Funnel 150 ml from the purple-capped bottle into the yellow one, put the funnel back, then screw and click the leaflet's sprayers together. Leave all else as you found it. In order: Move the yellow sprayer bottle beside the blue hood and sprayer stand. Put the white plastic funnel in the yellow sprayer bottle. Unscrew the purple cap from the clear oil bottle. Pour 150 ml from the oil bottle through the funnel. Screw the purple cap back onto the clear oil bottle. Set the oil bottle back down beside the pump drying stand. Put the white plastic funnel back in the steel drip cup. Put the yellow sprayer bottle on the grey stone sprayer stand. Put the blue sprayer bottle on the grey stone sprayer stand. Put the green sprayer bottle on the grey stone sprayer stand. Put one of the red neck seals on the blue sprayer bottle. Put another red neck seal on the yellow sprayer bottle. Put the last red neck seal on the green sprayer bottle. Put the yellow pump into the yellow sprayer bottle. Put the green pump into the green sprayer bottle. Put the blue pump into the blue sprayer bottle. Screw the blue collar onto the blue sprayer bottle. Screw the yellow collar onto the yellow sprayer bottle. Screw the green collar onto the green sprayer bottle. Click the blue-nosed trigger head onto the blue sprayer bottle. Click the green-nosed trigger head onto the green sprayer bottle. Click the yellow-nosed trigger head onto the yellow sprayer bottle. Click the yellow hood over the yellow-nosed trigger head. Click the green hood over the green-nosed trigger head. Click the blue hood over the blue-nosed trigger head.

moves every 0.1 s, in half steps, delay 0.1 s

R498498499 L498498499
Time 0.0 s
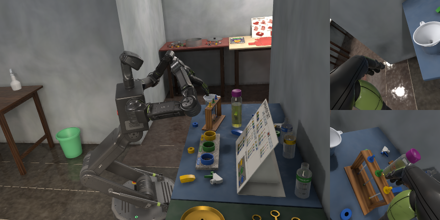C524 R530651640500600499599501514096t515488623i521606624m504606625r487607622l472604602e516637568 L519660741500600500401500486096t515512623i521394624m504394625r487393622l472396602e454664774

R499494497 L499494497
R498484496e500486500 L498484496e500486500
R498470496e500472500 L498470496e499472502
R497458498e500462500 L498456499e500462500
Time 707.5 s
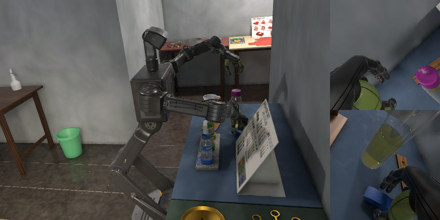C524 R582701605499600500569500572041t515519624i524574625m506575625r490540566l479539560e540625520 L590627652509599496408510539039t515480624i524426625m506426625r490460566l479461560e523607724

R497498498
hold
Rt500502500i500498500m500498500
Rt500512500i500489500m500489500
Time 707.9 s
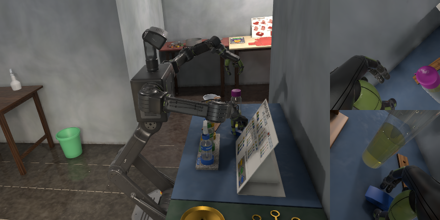C524 R582701606499600500569500572041t515519624i524574625m506575625r490540566l479539560e540625520 L590627652509599496408510539039t515480624i524426625m506426625r490460566l479461560e523607724

Ri500489500m500489500
R498498499t500511500i500488500m500488500
Rt500504499i499498499m500498499
Rt501517494i498493497m499494497r500501498l500501498
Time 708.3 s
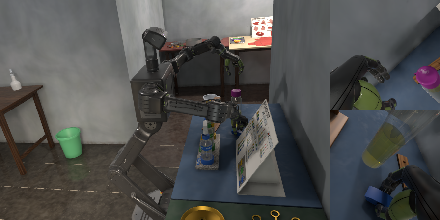C524 R582701606499600500569500572022t515528625i524564626m507565625r490540566l479539560e540625520 L590627652509599496408510539039t515480624i524426625m506426625r490460566l479461560e523607724

Rt503529488i498488495m499489494r500500497l501500497
Rt504531487i498485495m499486494r500500497l501501497
Ri498483494m499485493r500500497l501501497
Rr500500497
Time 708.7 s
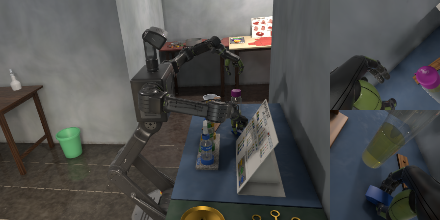C524 R582701605499600500569500572019t515531623i524565625m506565625r490540563l479539557e540625520 L590627652509599496408510539039t515480624i524426625m506426625r490460566l479461560e523607724

Rr500500497l500500498
R498494499m500485494r500500497l500500498
R498488499
R498472499t503530488r500501497l500501498
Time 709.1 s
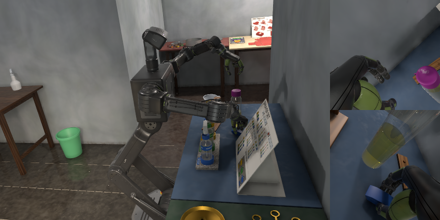C524 R582701606499600500569500572019t515531624i524565625m505565624r490540560l479540554e540625520 L590627652509599496408510539039t515480624i524426625m506426625r490460566l479461560e523607724

R497452498
R498426499
R498404499r499501499l500501499e502438494
R497390501e499428497
